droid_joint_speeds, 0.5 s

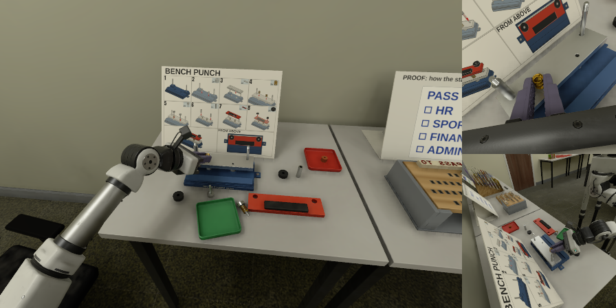R joints -90 73 80 117 87 50 16, 758 129 73, 69 -50 -53, -59 -81 0, 14. Torso joints 494. Base. Head 5 40. Camera 255 7 515, 76 6 -64, 8 -100 0

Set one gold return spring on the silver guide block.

[-0.01, -0.02, 0.04, 0.01, 0.04, -0.02, 0.00, 0.93, 0.000, 0.000, 0.000, 0.000, 0.00, 0.00]
